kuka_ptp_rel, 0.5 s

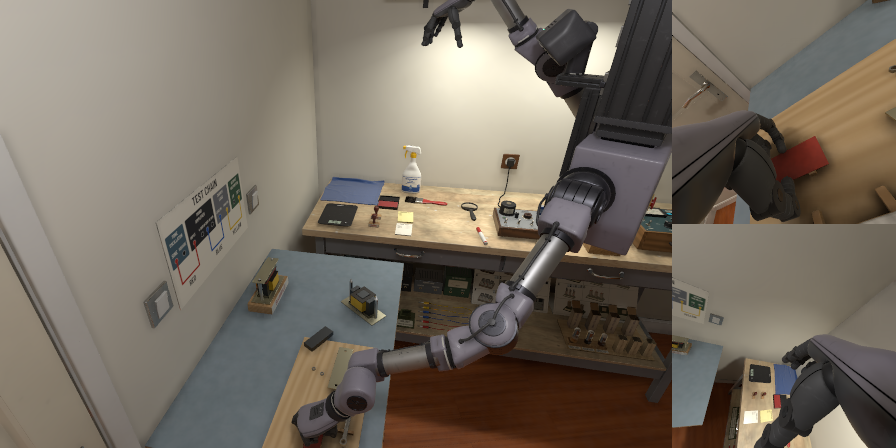R joints 137 -21 7 4 -106 21, 555 -37 1726, 0 0 -100, 100 0 0, 96, tips 15 -12 123, 26 105 124, 5 106 125, -16 106 122, -40 102 103. L joints 1 54 49 57 -31 5, 348 787 913, 0 0 -100, -79 -61 0, 19, tips 15 -22 108, 23 -69 109, 5 -44 67, -11 -40 59, -27 -38 54. Torso joints 773. Base. Camera -95 1183 1857, 58 -64 -50, -75 -67 -2

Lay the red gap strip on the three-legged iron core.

R: PTP_REL {A1 -0.04, A2 0.00, A3 0.07, A4 -0.02, A5 -0.03, A6 -0.01}
L: PTP_REL {A1 -6.35, A2 4.11, A3 7.38, A4 -0.31, A5 -0.62, A6 7.94}
L: GRIP(4.3)
L: SET_thumb({thumb_x -0.1, thumb_y -1.1, thumb_z -0.9})
L: SET_index({index_x -0.1, index_y 1.3, index_z -0.4})
L: SET_middle({middle_x 0.0, middle_y -1.1, middle_z -2.2})
L: SET_ring({ring_x -0.1, ring_y -2.8, ring_z -1.3})
L: SET_little({little_x 0.0, little_y -1.0, little_z -1.1})
